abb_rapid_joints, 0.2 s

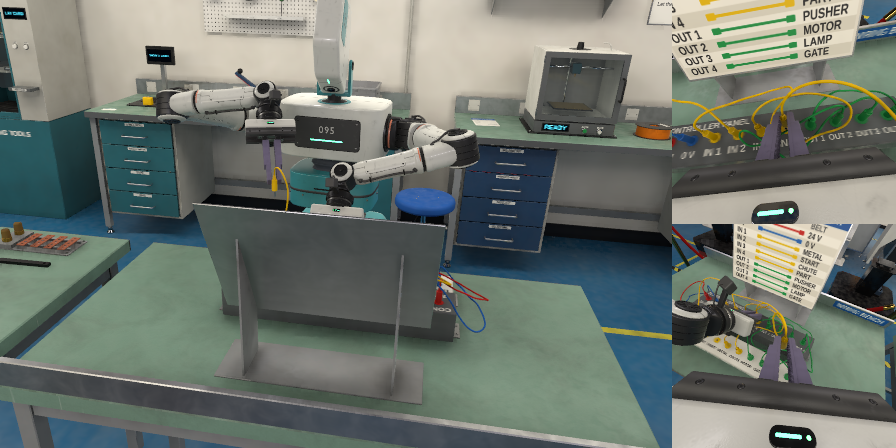R joints 107 39 -78 130 -110 80 69, 462 -43 292, 67 33 -66, 44 -90 0, 12. L joints 100 34 -109 113 -137 75 97, 589 140 120, 74 7 -67, 10 -99 0, 12. Torso joints 359. Base. Camera 1675 448 725, -89 -24 -39, -27 96 3
T_ROB_R: MoveAbsJ [107.0,39.4,-78.0,129.9,-109.8,79.6,68.8], vmax, fine, tool0;
T_ROB_R: g_MoveTo 12.4;
T_ROB_L: MoveAbsJ [99.9,33.9,-108.9,112.7,-137.1,74.5,97.1], vmax, fine, tool0;
T_ROB_L: g_MoveTo 12.4;
Set_torso [359.1];
Set_base [0.0,0.0,0.0];

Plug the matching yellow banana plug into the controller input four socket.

T_ROB_R: g_MoveTo 0.0;
T_ROB_L: MoveAbsJ [99.3,33.8,-109.2,112.6,-137.9,74.3,97.5], vmax, fine, tool0;
T_ROB_L: g_MoveTo 0.1;
Set_base [0.1,0.0,0.0];
